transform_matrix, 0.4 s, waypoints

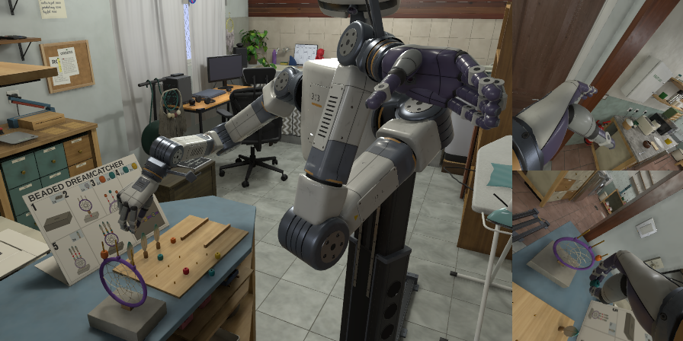R 577 -249 1066, 26 -16 -95, 80 58 12, 10, tips 14 32 125, 25 55 126, 6 60 125, -10 42 57, -22 41 51. L 382 452 1522, 77 56 -29, 55 -82 -13, 96, tips 15 12 123, 21 -106 124, 4 -106 125, -13 -107 122, -28 -104 102. Base. Camera 764 723 1620, -47 -79 -39, -86 51 -1
right matrix: -0.535 0.805 0.257 0.577 0.798 0.581 -0.159 -0.249 -0.277 0.120 -0.953 1.066; gripper: 0.010; thumb: 0.014 0.032 0.125; index: 0.025 0.055 0.126; middle: 0.006 0.060 0.125; ring: -0.010 0.042 0.057; little: -0.022 0.041 0.051
left matrix: 0.314 0.551 0.773 0.382 0.065 -0.825 0.562 0.452 0.947 -0.126 -0.295 1.522; gripper: 0.096; thumb: 0.015 0.012 0.123; index: 0.021 -0.106 0.124; middle: 0.004 -0.106 0.125; ring: -0.013 -0.107 0.122; little: -0.028 -0.104 0.102
base: 0.000 0.000 0.000

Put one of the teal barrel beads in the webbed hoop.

right matrix: -0.561 0.786 0.259 0.636 0.780 0.607 -0.151 -0.167 -0.276 0.117 -0.954 1.121; gripper: 0.000; thumb: 0.015 0.041 0.122; index: 0.023 0.051 0.125; middle: 0.006 0.056 0.123; ring: -0.010 0.041 0.057; little: -0.021 0.041 0.051
left matrix: 0.314 0.551 0.773 0.383 0.065 -0.825 0.561 0.452 0.947 -0.126 -0.295 1.522
